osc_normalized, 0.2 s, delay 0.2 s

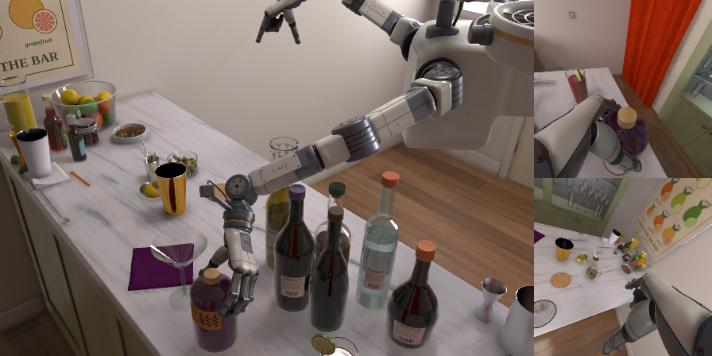R 467 -184 417, 0 0 -100, 100 0 0, 72, tips 15 -12 123, 15 106 124, 6 44 75, -10 40 66, -22 39 59. L 531 599 143, 50 43 -75, 66 -75 0, 85, tips 14 7 124, 20 -92 125, 3 -94 126, -13 -91 122, -27 -87 109. Camera 361 1308 870, 8 -84 -53, -100 -9 0

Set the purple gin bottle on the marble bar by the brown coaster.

[0.000, 0.000, 0.000, 0.000, 0.000, 0.000, -0.49, 0.000, 0.000, 0.000, 0.000, 0.000, 0.000, 0.000, 0.000, 0.000, 0.000, 0.000, 0.000, 0.000, 0.000, 0.000, 0.000, 0.000, 0.000, 0.000, 0.000, 0.000, -0.45, 0.000, 0.010, 0.001, 0.000, 0.000, 0.000, 0.000, 0.000, 0.000, 0.007, 0.002, 0.000, 0.000, 0.000, 0.000]
